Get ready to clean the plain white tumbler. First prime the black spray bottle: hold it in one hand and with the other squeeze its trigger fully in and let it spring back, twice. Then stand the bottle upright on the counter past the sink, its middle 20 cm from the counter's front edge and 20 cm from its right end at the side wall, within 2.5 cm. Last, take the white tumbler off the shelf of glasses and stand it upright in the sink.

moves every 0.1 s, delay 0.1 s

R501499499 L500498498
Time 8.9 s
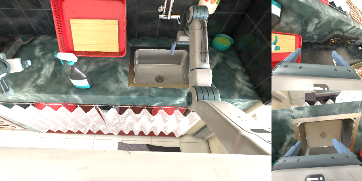C557 R568633401500600500400500503110e566612317 L371607358458560568410479463110e343570246 E502557

E500490
E500465
E500434
E500410
E500406
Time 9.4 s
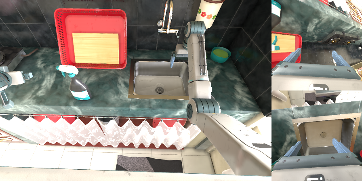C551 R568635400500600500400500503110e565614315 L371609356458560568410479463110e343572244 E502550

E500423
hold
hold
hold
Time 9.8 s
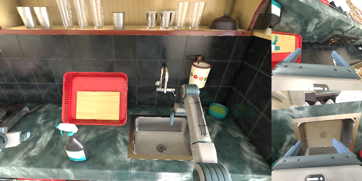C531 R568641395500600500400500503110e565620311 L371615351458560568410479463110e343578239 E502530

hold
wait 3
R501497498 L501497498
R501492498e500492501 L501492498e501499500
R501486499e500486501 L501485497e501492500
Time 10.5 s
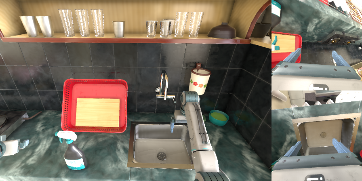C529 R568642395500600500400500503110e565620311 L371615351458560568410479463110e343578239 E502529

R501482499e500481501 L500481497e501487499
R501486499e500485501 L501485497e501491499
Le501498499
hold
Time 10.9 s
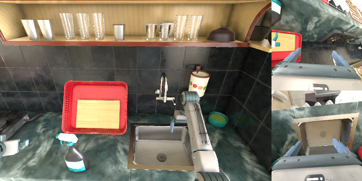C529 R568642395500600500400500503110e565620311 L371615351458560568410479463110e343578239 E502529

hold
R500499500501501501474 L500500499500499499490
R498500501501503503500 L501502499499498496500
R494501504503507505500 L502506498497497492500
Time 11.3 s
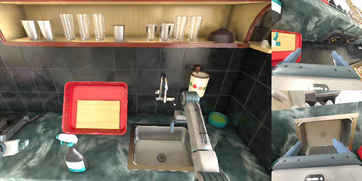C529 R568642395500600500400500503110e565620311 L371615351458560568410479463110e343579239 E502529

R491502507503511508500 L503510499496496488500
R487502509504514510500 L504514500494494485500
R485502510504516512500 L504518501493493482500
R483501509504517513500 L505519502492492480500
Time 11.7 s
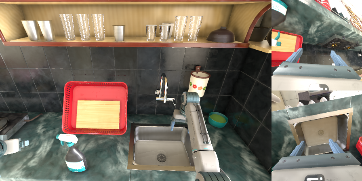C529 R565643397494600503401493512084e566620311 L372618351462566564409487460100e345585240 E502529

R483499508503518514500 L506519502492492480500
R483497506502519515500 L507519502492492480500
R483495504501519515500 L508518502492492480500
R483493502500518514500 L508518503492492480500
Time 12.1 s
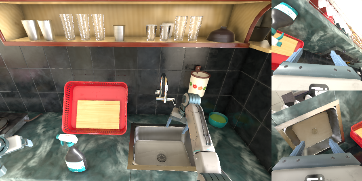C529 R558643401478597511409476534084e567621310 L373626353475581553413506450100e349595242 E502529

R483491500499518514500 L508518504491492480500
R483489499498518514500 L508518505491492480500
R483487497498518514500 L508517505491493480500
R483485496497518514500 L509516505492493480500
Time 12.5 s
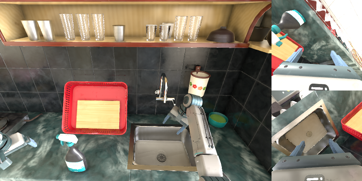C529 R552641402465592516425462553084e568623308 L376633354491590542422520441100e353604247 E502529

R484484494496518515500 L509516505491492480500
R484482493496517515500 L510516505491492480500
R484481493496517515500 L510515505491492480500
R484481493496517514500 L510515506491493480500
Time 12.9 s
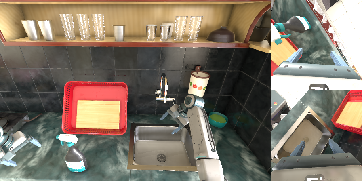C529 R546636400454586521445453570084e568626306 L379640357511594532434531431100e358610252 E502529

R484481492495518514500 L509514506491492480500
R485481492495517515500 L509514506491492480500
R485480492495517515500 L509514506491492481500
R486481492496517515500 L510514507491493481500
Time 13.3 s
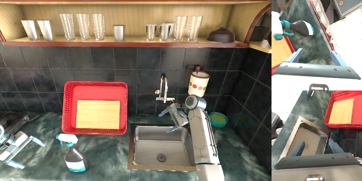C529 R540629398445579528470450581084e567629303 L382645359531592523449537422100e363615258 E502529

R487480493496517515500 L510513507491493481500
R487481493496517515500 L510513507491493480500
R488481494496517515500 L509512507491492480500
R488480494496517515500 L509512507491492480500
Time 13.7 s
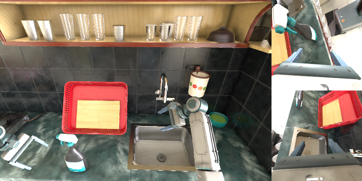C529 R535624396439571535493451587084e567632299 L384650362548586518463538415100e368619264 E502529

R488480494496517516500 L509512507491492480500
R489480493496516516500 L509511507491492481500
R489481493496516516500 L510511507491492481500
R490481494496516516500 L510510507491492481500
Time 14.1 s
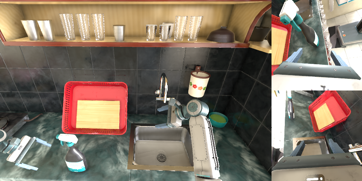C529 R530617394435560546523458588084e564636295 L387656365568572514483534408100e373622269 E502529

R491480494496516516500 L510511507491492480500
R491480493496516516500 L510511506491492480500
R492479493496516516500 L512511506491492480500
R492480493495516516500 L513510506491493481500
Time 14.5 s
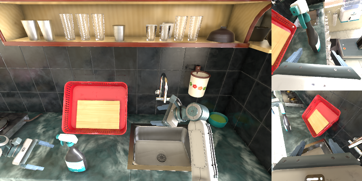C529 R526610392434550556547469583084e560639291 L390660368582555514499525403100e377624275 E502529

R493480492495516516500 L515510505491493481500
R493480492495516516500 L517510505491493481500
R495482493496515515500 L518510503491494481500
R495483494497512514500 L518508502492495483500
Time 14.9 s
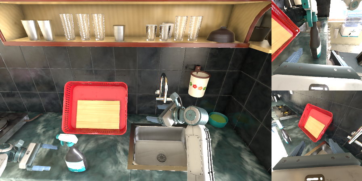C529 R524604390437543565565483574084e554641287 L394664370591538516511515402100e383625280 E502529

R497487495498510511500 L516506500494497486500
R498490496498507508500 L513504500496498490500
R500493497499505505500 L509502500497498494500
hold
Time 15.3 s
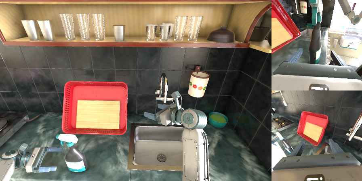C529 R522599389441535573577498564084e549642284 L400667371596520518518502402100e387626285 E502529

L503499498
R501498498500500501500 L502498498500500500500
hold
hold
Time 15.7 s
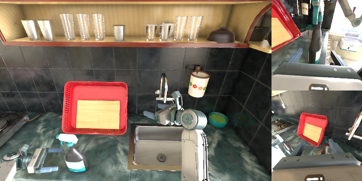C529 R522598389442534574579500562084e548643283 L402668371597518519520500402100e388627285 E502529

L504499500500501500500
L508500501500503500500
L515502504500506500500
L522504506500508500500
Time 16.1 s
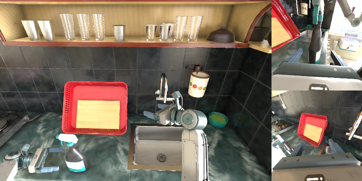C529 R522598389442534574578500562084e548643283 L403668372597517517518500402100e389626286 E502529

L529505508501510500500
L533505507501511500500
L535505504500510500500
L533504501500509501500
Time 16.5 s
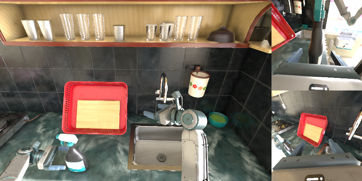C529 R522598388442534574578500562084e548643283 L411671374598517508508500400100e396621298 E502529

L528503498500507501500
L522501498500505501500
L516500497500503500500
L511499498
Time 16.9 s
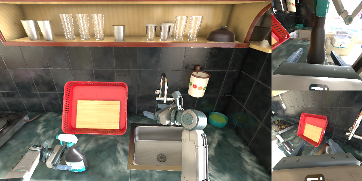C529 R522598388442534574578500562084e547643283 L421673375598517498498500400100e401619304 E502529

L506498498500501500500
L503498498
hold
hold
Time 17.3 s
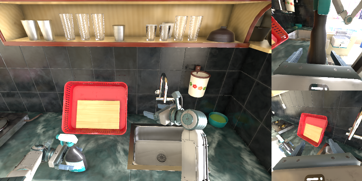C529 R522598388442534574578500562084e547643283 L423673375598517497497500400100e403619305 E502529

hold
L502497498500500500493
hold
L502497498
hold
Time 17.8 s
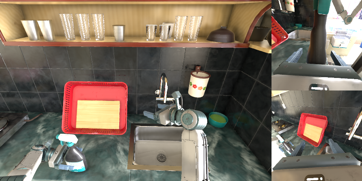C529 R522598388442534574578500562084e548643283 L423673375598517497497500400100e403618306 E502529

hold
L501497497500500500493
hold
L502497497501500500493
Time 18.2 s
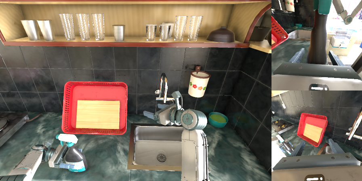C529 R522598388442534574578500562084e547643283 L423673375598517497497500400086e403618306 E502529

hold
L502497497500500501493
hold
L501497498500500500493
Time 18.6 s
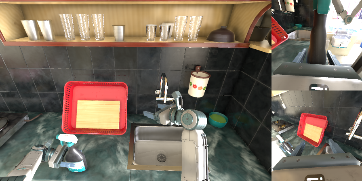C529 R522598388442534574578500562084e547643283 L423673375598517497497500400072e403619305 E502529

hold
L502497498500500500493
hold
L502498497500500500493
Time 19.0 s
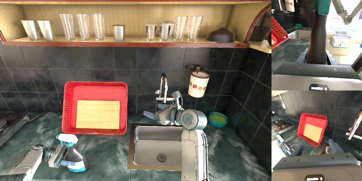C529 R522598388442534574578500562084e548643283 L423673375598517497497500400058e403617306 E502529

hold
L501497497500500500493
hold
L501495497
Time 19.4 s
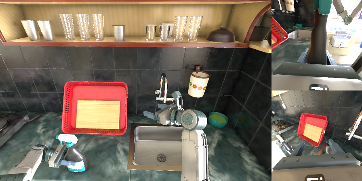C529 R521598388442534574578500562084e547643283 L423673375598517497497500400056e403617307 E502529

L501492497
L501486497
L502480497
L503476497
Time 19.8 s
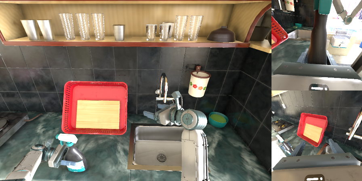C530 R522598388442534574578500562084e548642283 L423672375598518496496499400056e403621302 E502529

L503475497
L502480497
L501485498
hold
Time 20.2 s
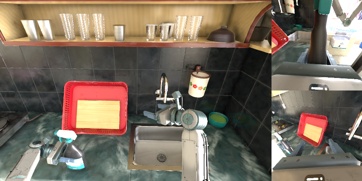C529 R522598388442534574578500562084e548643283 L423666375598518496496500400056e401626297 E502529

hold
hold
hold
hold
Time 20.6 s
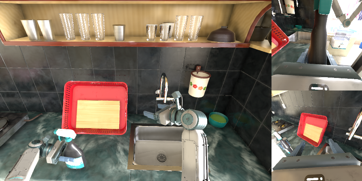C530 R522598388442534574578500562084e548643283 L423664375598517496496499400056e400626295 E502529

hold
L502495497
L503494496
L503494496
hold
L502495497
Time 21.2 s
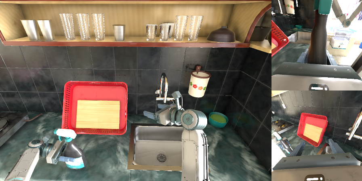C530 R522598388442534574578500562084e548643283 L423664374598517496496500400056e400627294 E502529

hold
hold
L501496498
L503495499501499500500
L508492502
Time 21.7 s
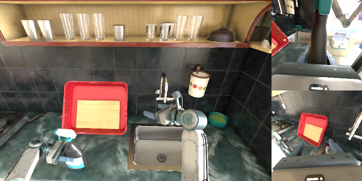C530 R522598388442534574578500562084e548643283 L423664374598517496496500400056e400627294 E502529

L518488507501497500500
L530483513500496499500
L543480518500493499500
L554479522500491500500
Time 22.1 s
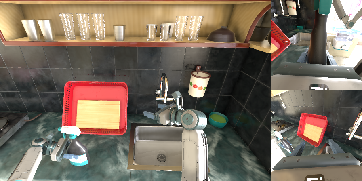C530 R522598388442534574578500562084e548643283 L430660378598517500500500400056e402629293 E502529

L560478523501489500500
L563477523501488500500
L564477522500487499500
L565477521500487499500
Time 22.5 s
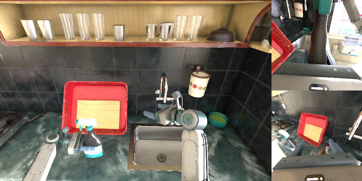C530 R522598388442534574578500562084e548643283 L450654386598518513513500401056e410635290 E502529

L565477519500487499500
L565477518501487499500
L565477517501486499500
L565476517501485499500
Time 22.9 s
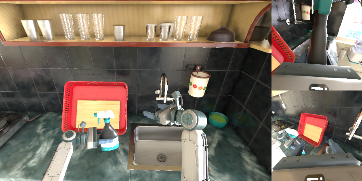C530 R521598388442534574578500562084e547642283 L472648394594518528528500404056e423641288 E502529

L565475516501485500500
L565475515500485500500
L564475514500485500500
L563475513501486499500
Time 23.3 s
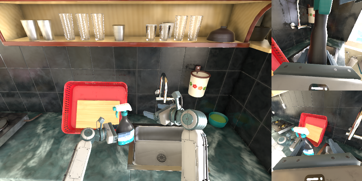C530 R521598388442534574578500562084e547642283 L494641400588518544545500411056e440644286 E502529

L557476511501487499500
L550479508501488499500
L538483505501490500500
L526487502501493500500
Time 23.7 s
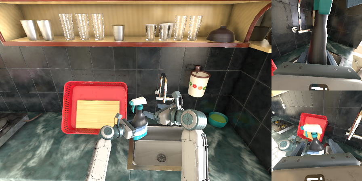C530 R521598388442534574578500562084e547642283 L513634404580517557558500419056e459643284 E502529

L515490500
hold
hold
hold
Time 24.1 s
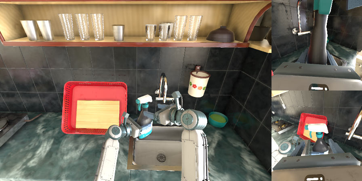C530 R521598388442534574578500562084e547643283 L518632405578517561562500421056e467642283 E502529

hold
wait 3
L498497498
hold
hold
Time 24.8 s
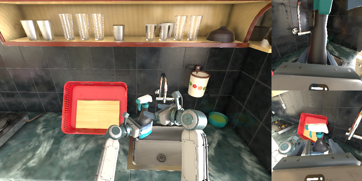C530 R521598388442534574578500562084e547643283 L518632405578517561562500421056e467642283 E502529

hold
hold
R497500500
R495501504
R489504510
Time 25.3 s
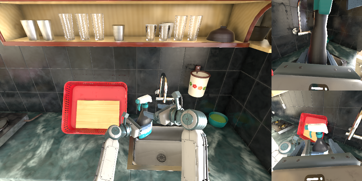C530 R521598388442534574578500562084e547642283 L518632405578517561562500421056e467642283 E502529

R485507516
R481509521
R480510522501501500500
R482509520
